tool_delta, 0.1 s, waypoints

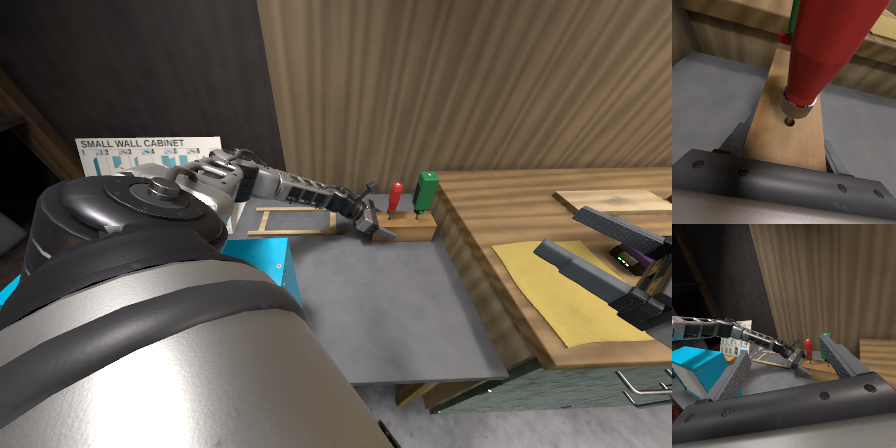R 288 199 190, -54 0 84, 84 -1 54, 96. L 170 505 511, 84 54 2, 2 0 -100, 70. Base. Head 50 44. Camera 542, 0 70 72, 100 0 0

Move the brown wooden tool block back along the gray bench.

R500500500500500500500 L513500492501500500490 E498500
